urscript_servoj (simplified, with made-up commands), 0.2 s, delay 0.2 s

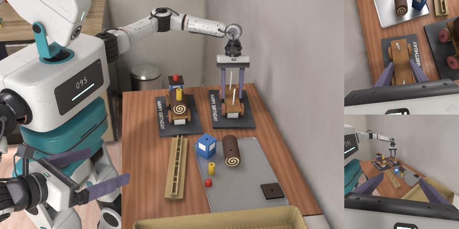R joints 28 50 15 112 -61 92 -35, 400 -222 319, 21 91 -35, 98 -21 4, 128. L joints 93 84 -97 74 -69 80 -74, 434 543 75, 17 -30 -94, -88 -48 0, 57. Torso joints 373. Base. Camera 846 -671 929, -40 69 -60, 87 49 -2
right: servoj([0.4940, 0.8699, 0.2682, 1.9593, -1.0621, 1.6056, -0.6097])
right: rq_move(0)
left: servoj([1.6162, 1.4745, -1.6858, 1.2988, -1.2129, 1.3966, -1.2936])
left: rq_move(140)
set_torso([0.373])
set_base([0.000, 0.000, 0.0000])

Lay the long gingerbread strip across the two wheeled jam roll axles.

left: servoj([1.6152, 1.4738, -1.6859, 1.2993, -1.2132, 1.3939, -1.2928])
left: rq_move(116)
set_base([0.000, 0.000, -0.0002])
